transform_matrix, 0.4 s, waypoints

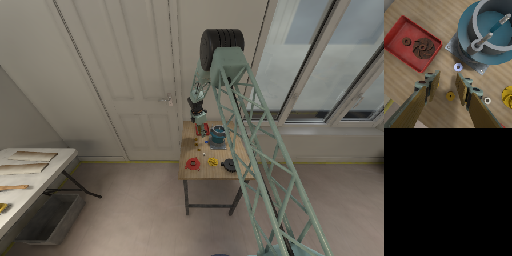R 927 129 102, 12 -18 -98, -88 -48 -2, 44. Base. Camera 66 211 830, 79 0 -61, 0 -100 0
matrix: 0.461 -0.879 0.123 0.927 -0.861 -0.476 -0.180 0.129 0.216 -0.023 -0.976 0.102; gripper: 0.044
base: 0.000 0.000 0.000

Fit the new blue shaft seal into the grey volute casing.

matrix: 0.249 -0.966 0.072 0.911 -0.929 -0.259 -0.264 0.107 0.273 -0.001 -0.962 0.063
